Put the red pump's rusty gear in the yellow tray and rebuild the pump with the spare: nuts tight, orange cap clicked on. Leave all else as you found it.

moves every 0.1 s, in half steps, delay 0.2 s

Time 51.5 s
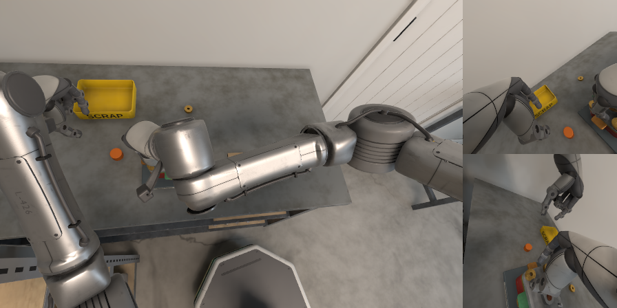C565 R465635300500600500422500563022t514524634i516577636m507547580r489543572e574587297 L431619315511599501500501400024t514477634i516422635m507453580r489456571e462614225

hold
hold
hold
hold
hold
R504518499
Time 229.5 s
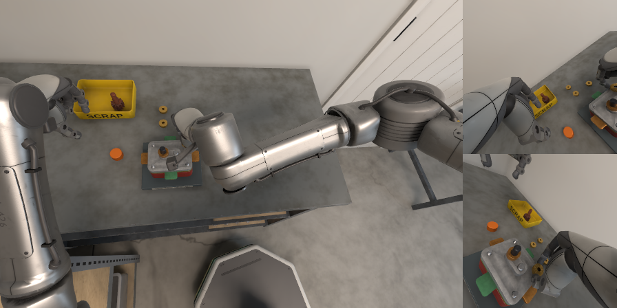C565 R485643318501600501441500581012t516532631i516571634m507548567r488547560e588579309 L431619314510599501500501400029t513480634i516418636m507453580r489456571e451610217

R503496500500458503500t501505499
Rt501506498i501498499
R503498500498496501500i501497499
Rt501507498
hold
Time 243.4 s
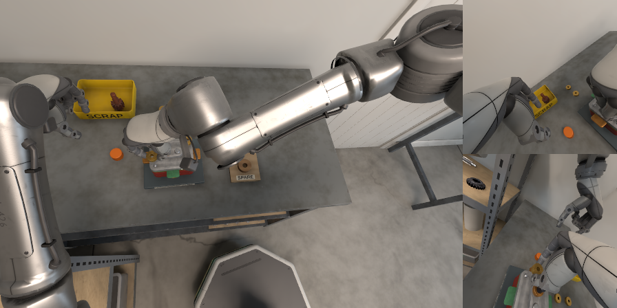C565 R467634301500600500401500511010t516533634i517569635m507549568r489547560e576558312 L431619314510599501499501400029t513480634i516418636m507453580r489456571e451610217

Rt502519494
Rt502519494
R503498497t502519494
Rt502519494
Rt502519494
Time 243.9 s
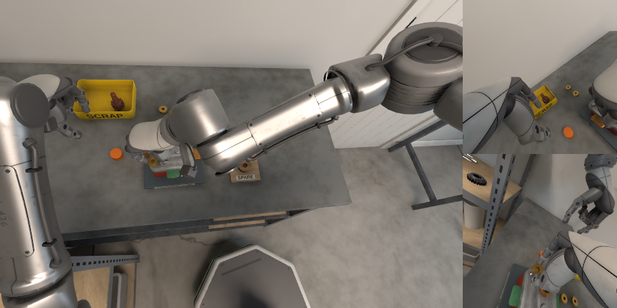C565 R467638301500600500401500511010t516533634i517569635m507549568r489547560e576560312 L431619314510599501499501400029t513480634i516418636m507453580r489456571e451610217

Rt502519494
Rt502519494
Rt502519494
Rt502519494
R503506500t502519494
R504514502t502519494
R504518502t502519494
R503514500500504500500t502519494
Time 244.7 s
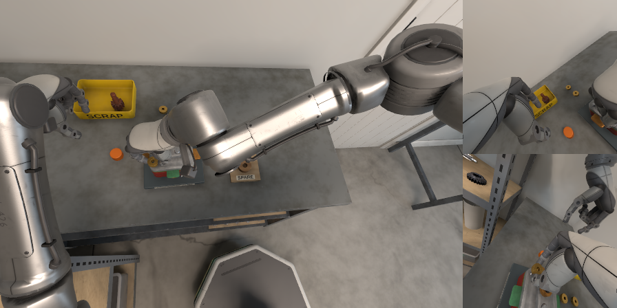C565 R467639301500600500401500511010t516533634i517569635m507549568r489547560e576561311 L431619314510599501500501400029t513480634i516418636m507453580r489456571e451610217

R503508497500526500500t502519494
R503502497500552500500t502518494
R504498499501566502500t502518494e493552474
R504498499503566500500t502519494
R504498499503542500500t502518494
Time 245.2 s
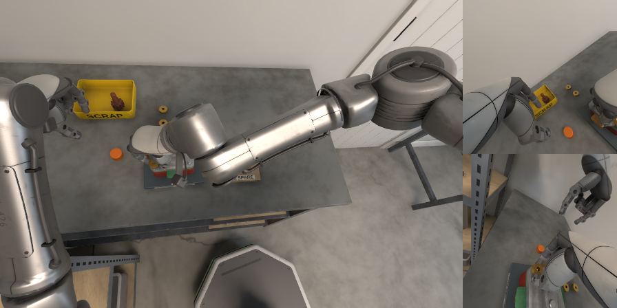C565 R467642302500600499408500540010t516533634i517569635m507549568r489547560e576570308 L431619314510599501500501400029t513480634i516418636m507453580r489456571e451610217

R504498499500516500500t502518494
R503496500500504500500t502518494
Rt502518494
Rt502518494
R504498499t502514496i502485495
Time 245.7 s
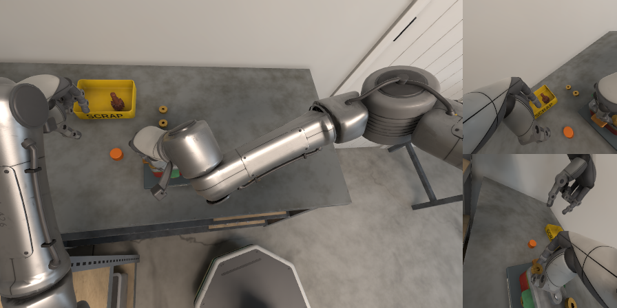C565 R467642302500600500418500557010t516533634i517569635m507549568r489547560e574573305 L431619314510599501499501400029t513480634i516418636m507453580r489456571e451609217

Rt500505499i500495499
Rt500499500i500501500
hold
Rt500499500
Rt500499500i500501500
Rt499497500i500502500
Rt500498500
hold
Rt500499500m500499505r500498505
R500496494m500499506r500497507
R496496474t500499500m500500506r500497507
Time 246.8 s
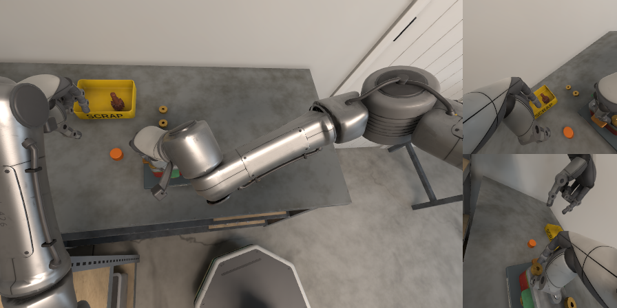C565 R467642302500600500418500557016t515529634i517573636m507549568r489547560e574573305 L431619314510599501499501400029t513480634i516418636m507453580r489456571e451609217

R496494459i499500500m500501504r500499506
R516496476i499500500m500500502
R536496508m500500502r500500503e527496519
R544498536m500500502e536490527
R539500551m500499504
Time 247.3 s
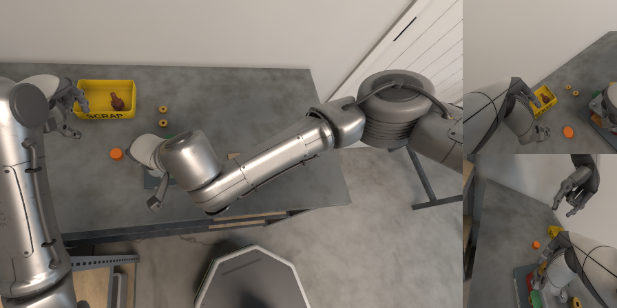C565 R468641296500600500417500556018t515528634i517576636m507548575r489544570e576574305 L431619314510599501500501400029t513480634i516418636m507453580r489456571e451610217

R503502553i499487498
R462498541i500490498
R448496508i500498499m500500501
R458496473i500501500
R468498457
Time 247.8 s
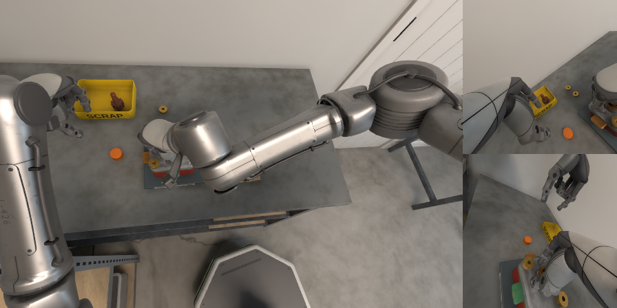C565 R467641308500600500418500557015t515527634i516572635m507547579r489543571e574572306 L432619315510599501499501400029t513480634i516418636m507453580r489456571e451610217

R474498449e466502476
R506498449t502513499
R543498458t502511499
R555500490500500500500t501503500
R547500523t500499500
